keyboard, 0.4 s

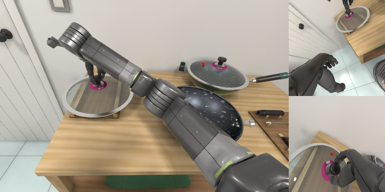R -178 345 521, 0 100 0, 21 0 98, 48, tips 15 15 124, 23 78 126, 7 79 126, -10 40 66, -21 39 59. L -387 258 106, 5 96 -26, 16 -26 -95, 67, tips 15 -6 124, 21 -88 126, 4 -87 125, -12 -88 122, -27 -87 110. Base. Head -30 33. Camera 460, 4 64 77, 100 -7 0

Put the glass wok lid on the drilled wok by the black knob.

R> x14 thumb 0 7 0 index 0 -8 0 middle 0 -9 0 L> x1
